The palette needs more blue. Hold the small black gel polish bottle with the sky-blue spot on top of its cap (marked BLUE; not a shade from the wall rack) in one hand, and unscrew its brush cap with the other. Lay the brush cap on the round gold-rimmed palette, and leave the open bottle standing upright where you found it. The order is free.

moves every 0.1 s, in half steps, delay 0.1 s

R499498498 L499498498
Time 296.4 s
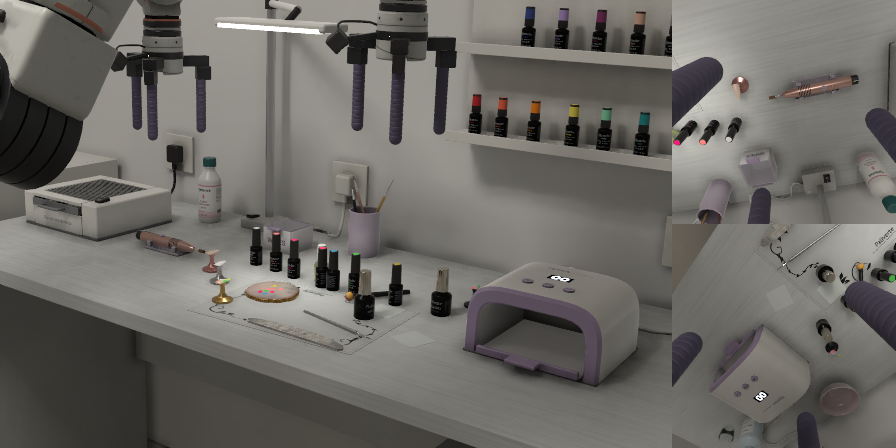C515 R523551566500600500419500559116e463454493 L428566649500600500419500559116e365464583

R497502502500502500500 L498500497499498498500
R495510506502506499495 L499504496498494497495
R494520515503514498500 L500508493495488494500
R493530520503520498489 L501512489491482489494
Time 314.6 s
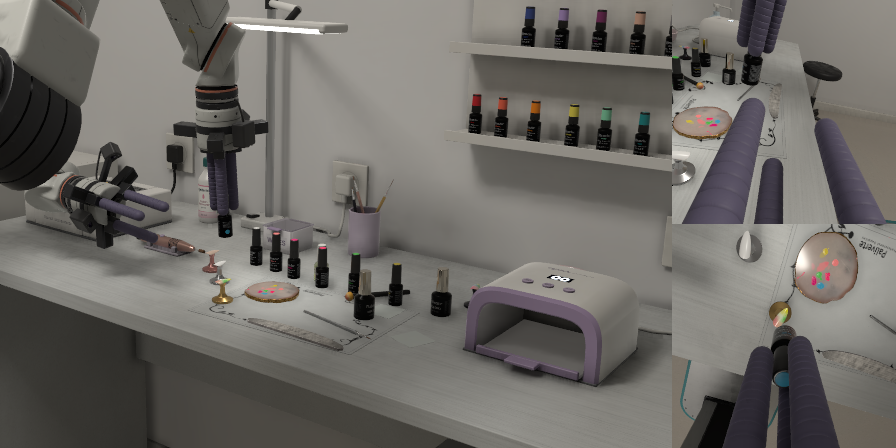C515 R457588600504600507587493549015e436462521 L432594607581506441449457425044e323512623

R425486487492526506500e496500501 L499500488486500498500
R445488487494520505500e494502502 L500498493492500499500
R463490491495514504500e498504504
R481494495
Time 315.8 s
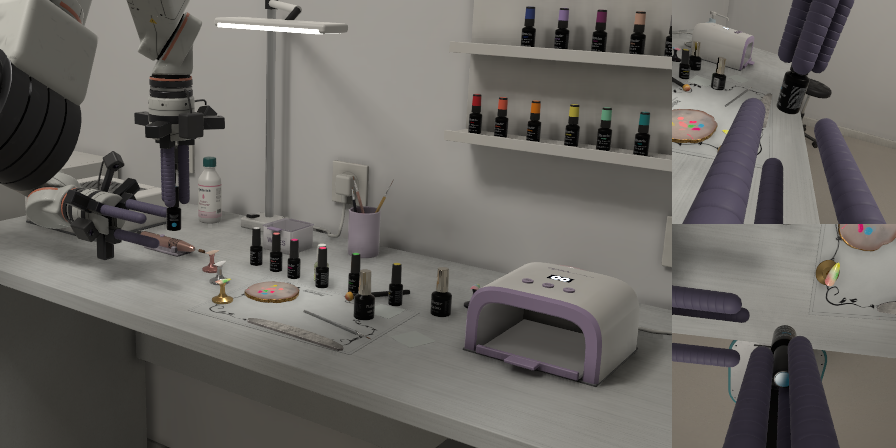C515 R441585598501600503595499531015e433460519 L435595602581500441449450430041e325517624

R501498494506500501500 L537500469
R499498496506500501500 L534500469
L526500475
L516500485e520502500
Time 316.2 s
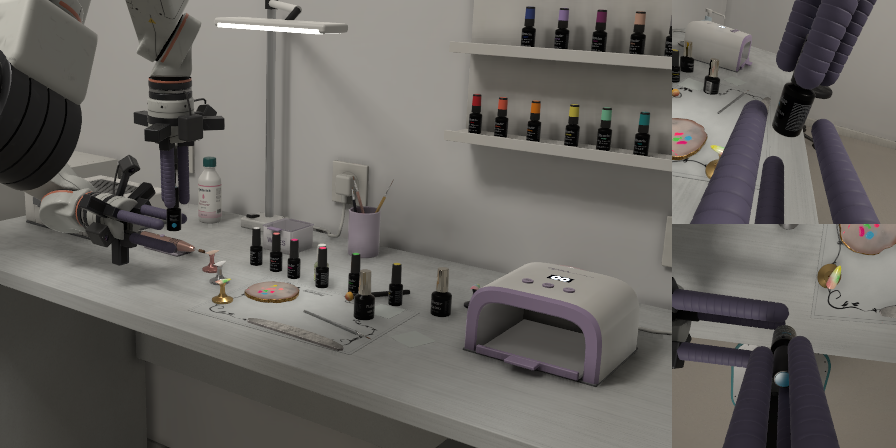C515 R441585598500600506595498531015e433459517 L442596596581500441449450430040e330518624

L508500491
hold
hold
L499496498500498500460
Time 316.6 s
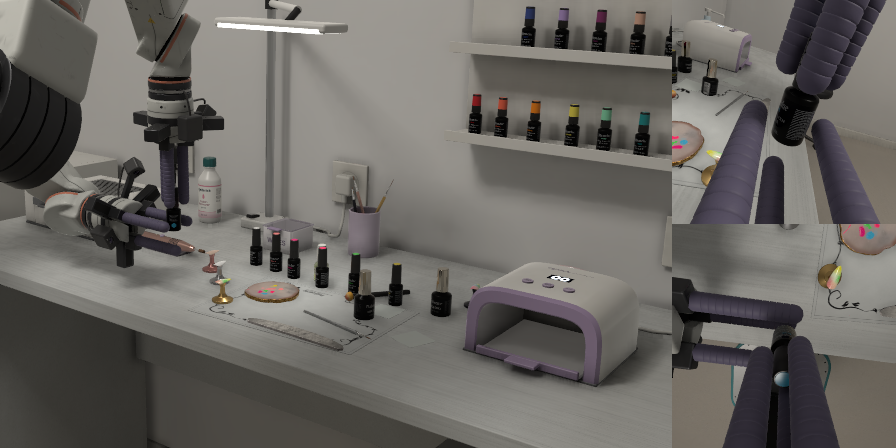C515 R440585598500600506595498531015e433459517 L443596596581500441449450430040e331518624

hold
hold
hold
R500498497500496500500
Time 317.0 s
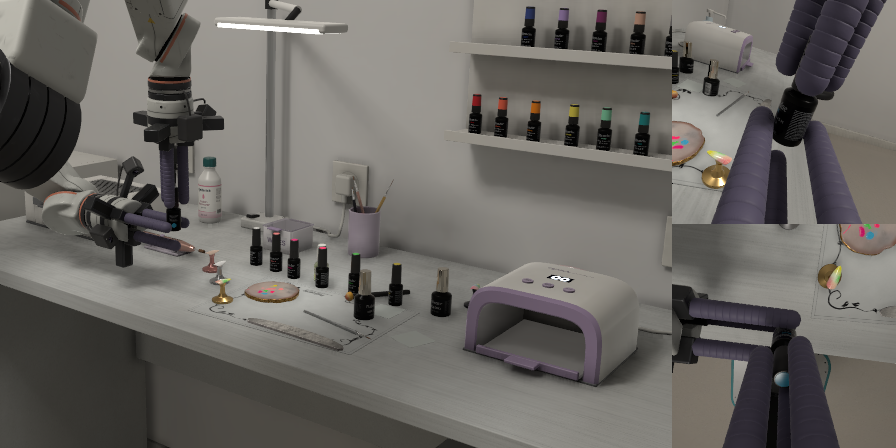C515 R440585598500600506595498531015e433459517 L443596596581500442450450430027e331518624

R500498497500474500500
R500496497500446500500
R500496497500420500500e569514498
R500498497500404500500
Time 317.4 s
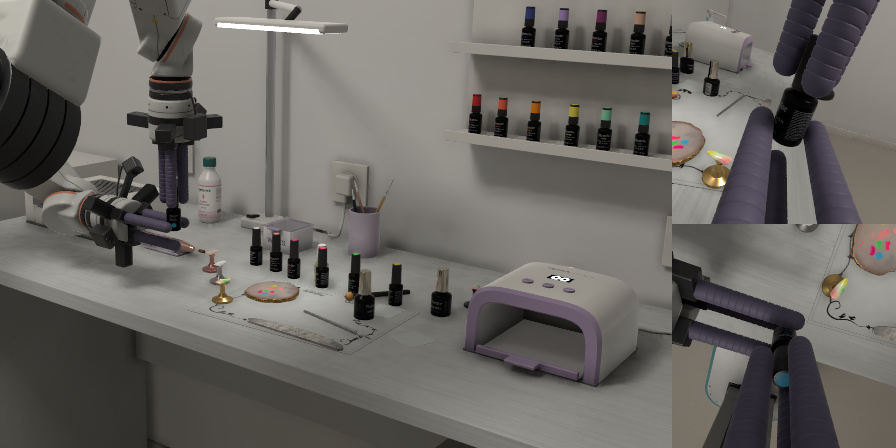C515 R440585598499600506576497565015e441459517 L443596596581500442450450430027e331518624

R499498496500398500500e586528497
R499496496498396501500
R499496496500396503500
R498496497500396503500e577540502
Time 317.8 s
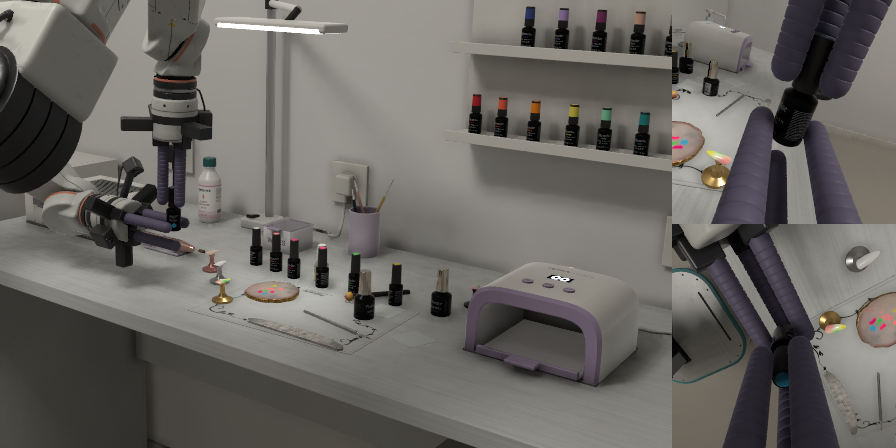C515 R440585597495600503507498600015e459465515 L443596596581500442450450430027e331518624

R499498496500396500500e572546505
R499498496500396500500
R499498496500396503500e558550506
R499496496500396503500e554554509
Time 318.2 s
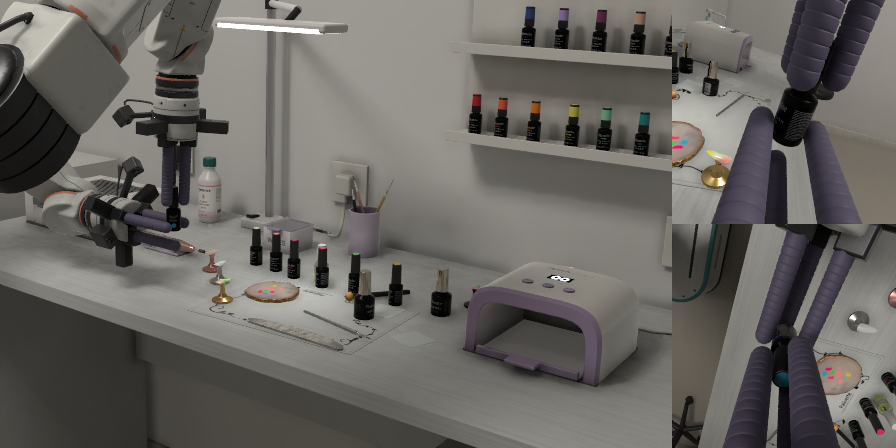C515 R440585597495600499433498574015e472474516 L443596596581500441450450430027e331518624

R499496496498396501500e547554509
R501498494500396500500
R501498494498396501500e537550509
R501496494498396501500
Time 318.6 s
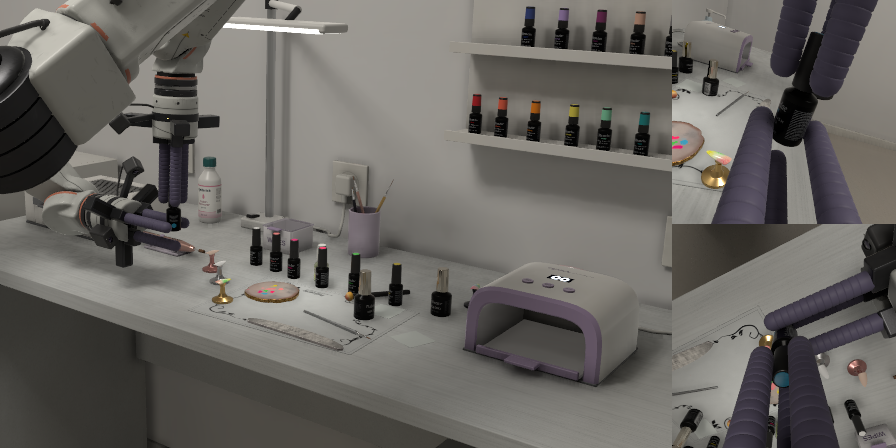C515 R441585597498600496400498503015e481484517 L443596595581500441449450430027e331518624

R500498497498398501500e529550511
R500498497500400500500e527552509 L500500500502500499500
R500498497500402500500
R502498496497402500500e520546507
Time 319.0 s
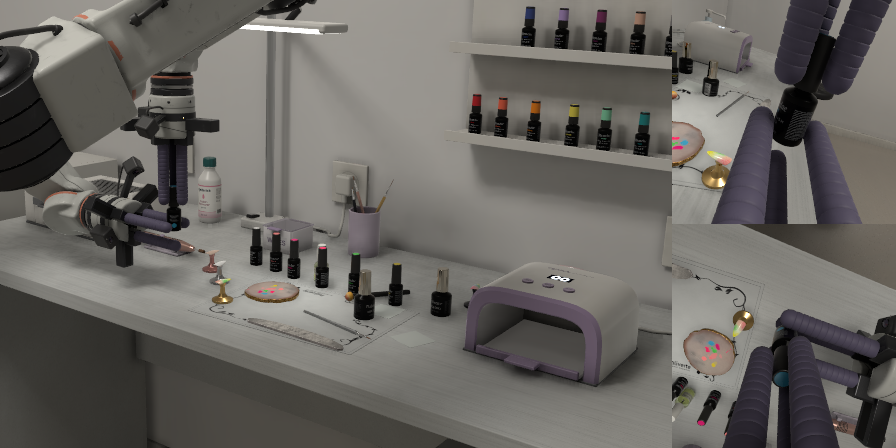C515 R441585597501600496426498433015e487494518 L443596596581500441449450430027e331518624

R502496496497402500500
R500496497500404500500e521548504
R500496497500406500500
R500498497499406498500e517546502
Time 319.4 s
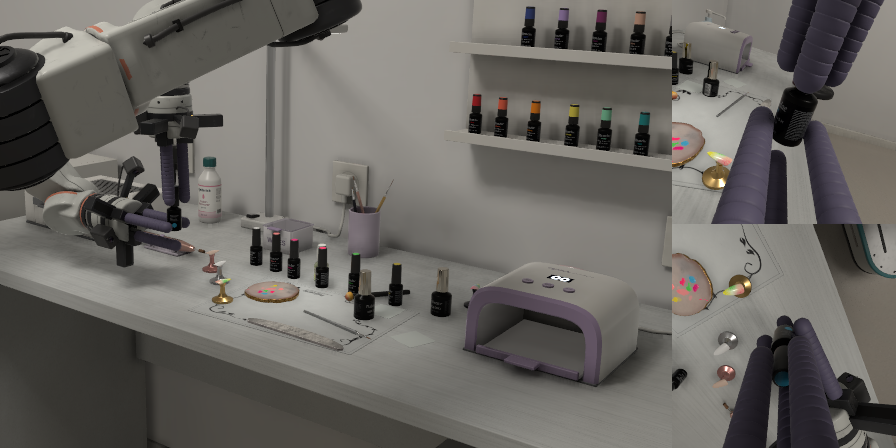C515 R441585597504600498482498402015e491501518 L443596596581500441449450430027e331518624

R500498497499406498500
R500496497500408500500e517548499
R502496499500408500500
R500498497500410500500e511548501
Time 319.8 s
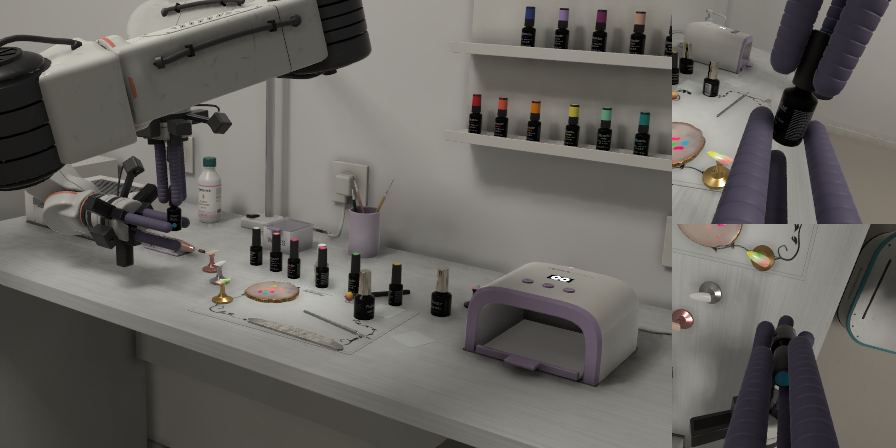C515 R441584597505600502559499419015e496513517 L443596596581500441449450430027e331518624

R500498497500414500500
R499496498500414500500e508550501
R499496498500412500500
R499498498500416500500e504546502
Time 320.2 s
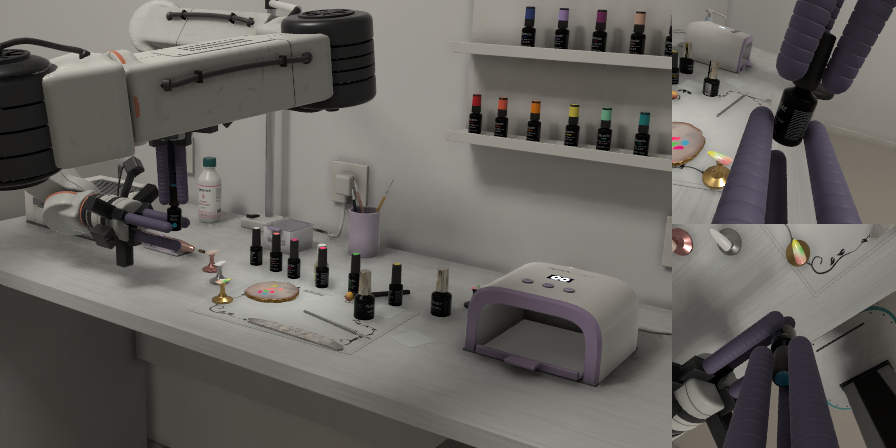C515 R441584598503600505596499474015e499523517 L443596596581500441449450430027e331518624

R500496497500428500500
R500496497500446500500
R500498497500472500500
hold
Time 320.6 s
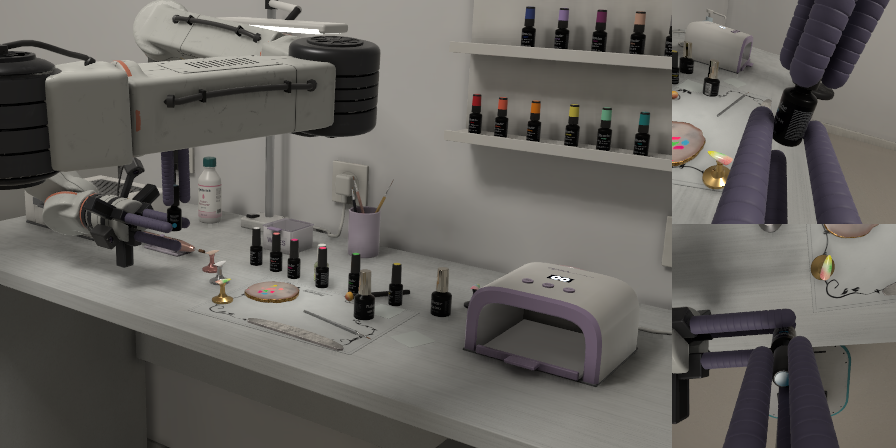C515 R441584598501600506599499514015e500529516 L443596596581500442450450430027e331518624

hold
R500496497500500497512
hold
R499498498500500500500
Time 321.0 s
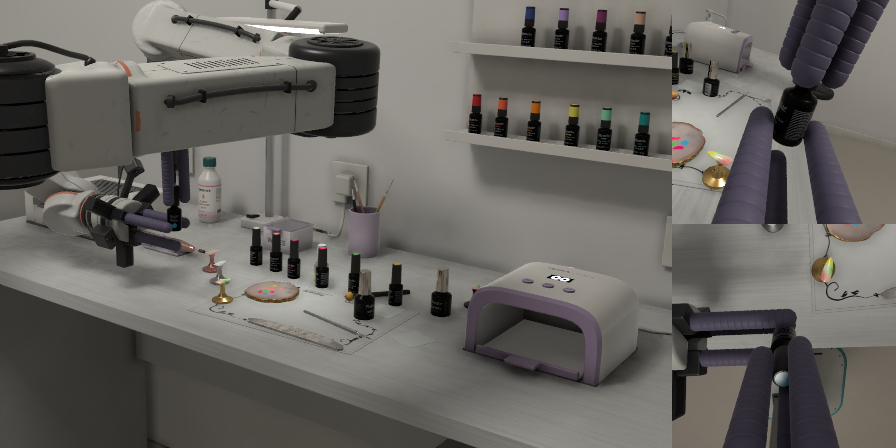C515 R441584598502600506599497515025e499528516 L443596596581500441449450430027e331518624

hold
R500498497500502500500e498512504
R500498497501522502500
R499500496500546503500
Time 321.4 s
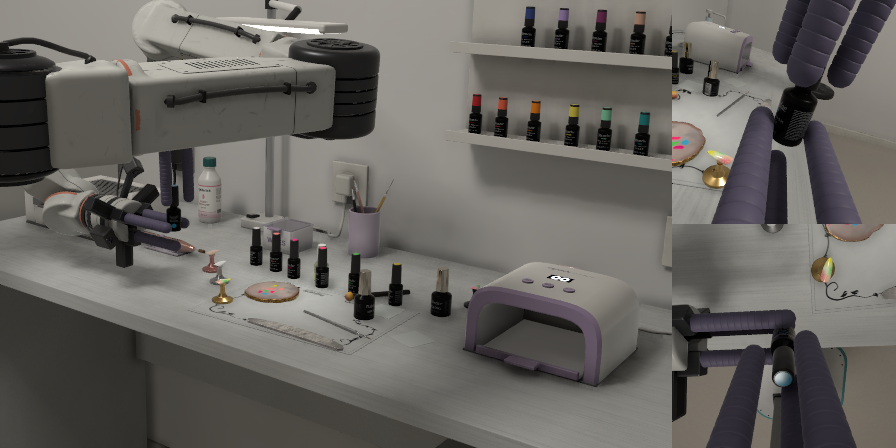C515 R441584598501600506600498508027e499528516 L443596596581500441449450430027e331518624

R499498496500566503500e499474498
R499496498501580504500
R499498498501586504500e498466497
R500496497501588504500 L500496497
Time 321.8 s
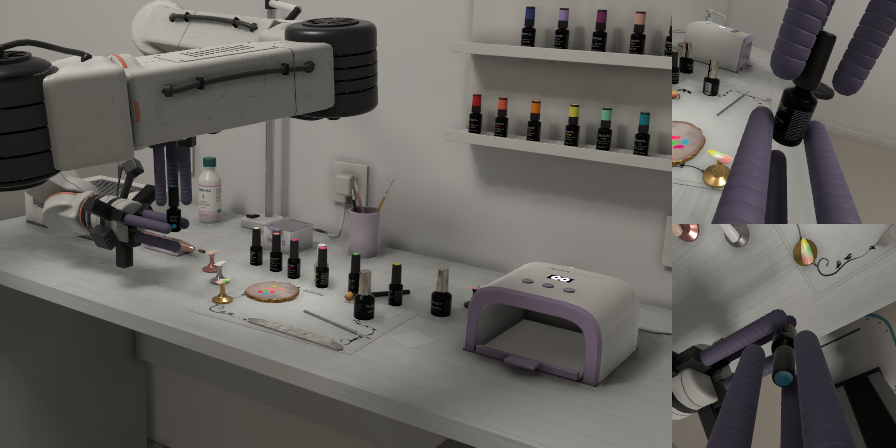C515 R441584598502600505588501452027e499521516 L443596596581500441449450430027e331518624

R499498496499588506500e494466499
R500496497499588506500
R500498497501588504500e493466498
R500498497501590504500
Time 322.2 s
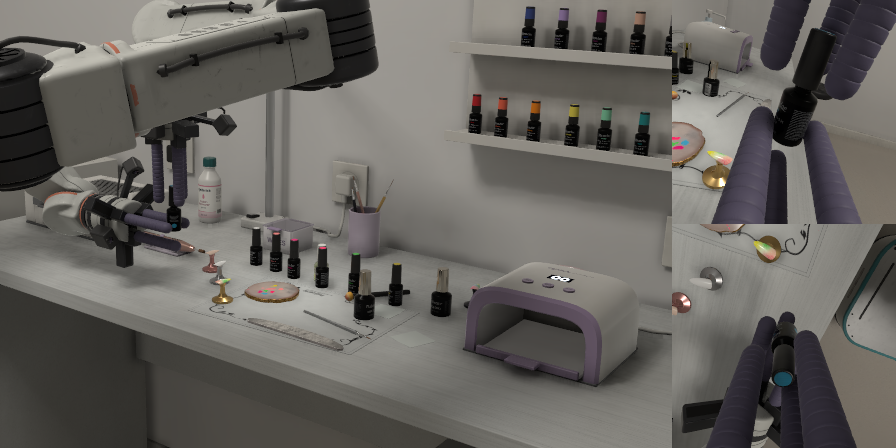C515 R441584598501600504538503407027e497512515 L443596596581500441449450430027e331518624

R500498497501590504500e488466501
R499496498501592504500
R498498497500592503500e484464502
R500496497500592503500
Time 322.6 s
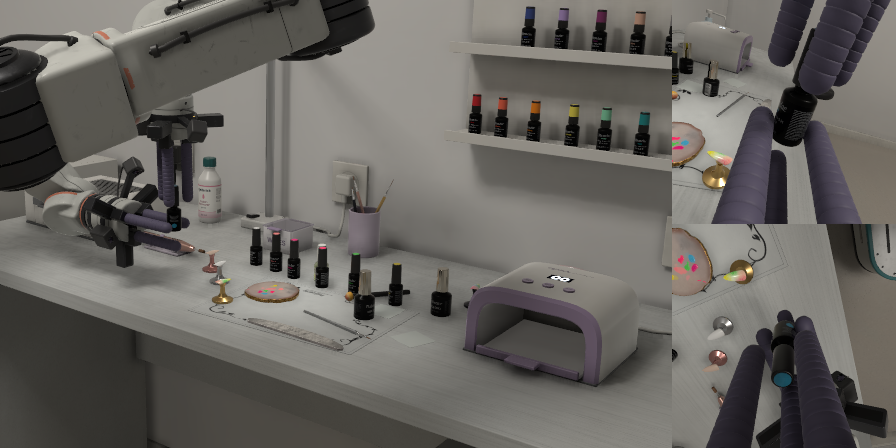C515 R440584597501600503468504405027e494503515 L443596596581500441449450430027e331518624

R500498497501592504500e481462502
R500496497500590503500e481464502
R500498497500590503500
R500498497500592503500e475464504
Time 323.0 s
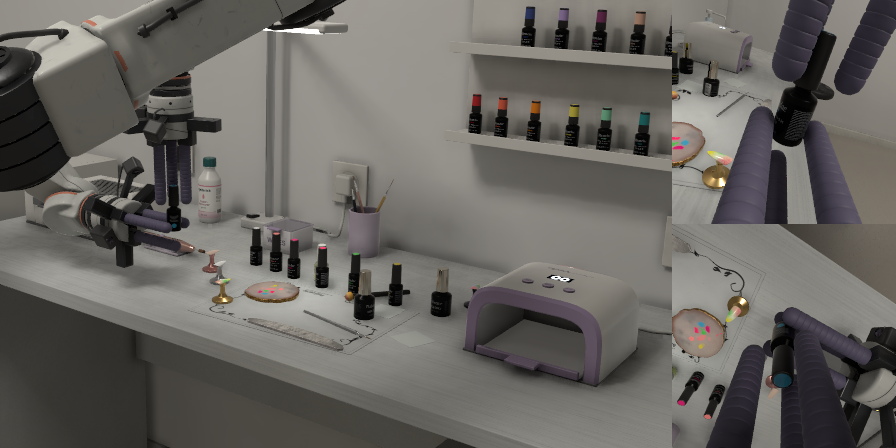C515 R441584597501600502415502448027e489493515 L443596596581500441449450430027e331518624

R498498497500594503500
R500498497500596503500e470462503
R500496497501596502500
R500498497501596502500e465462504
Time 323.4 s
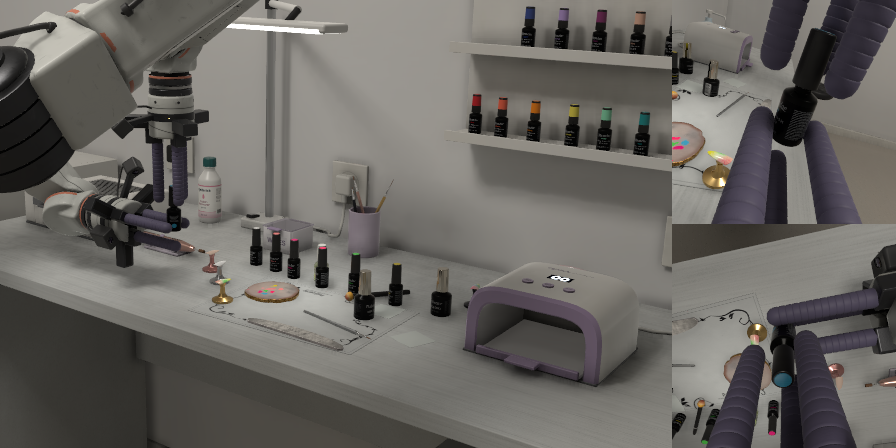C515 R441584597501600501402500519027e482483515 L443596596581500441449450430027e331518624

R499498496500598503500
R499498496498598501500e458464507
R500496497500584500500
R500498497500566500500
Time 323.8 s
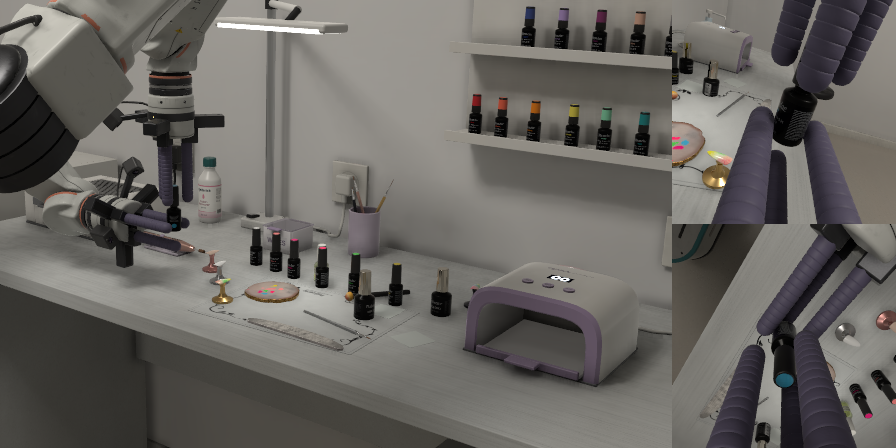C515 R440584597500600500433500574027e475476516 L443596596581500441449450430027e331518624

R500498497500538500500
R500498497500512500500
hold
R500498497501500502473
